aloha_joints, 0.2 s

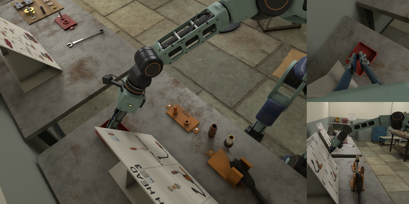R joints 59 72 44 49 -40 34 -163, 682 -521 63, 56 -23 -80, -64 -73 -24, 10. Torso joints 352. Camera 812 -141 699, -38 -43 -82, -66 75 -8
[1.032, 1.259, 0.762, 0.856, -0.699, 0.600, -2.839, 0.08, 0.352]

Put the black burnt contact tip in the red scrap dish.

[1.031, 1.278, 0.753, 0.859, -0.705, 0.574, -2.838, 0.00, 0.352]
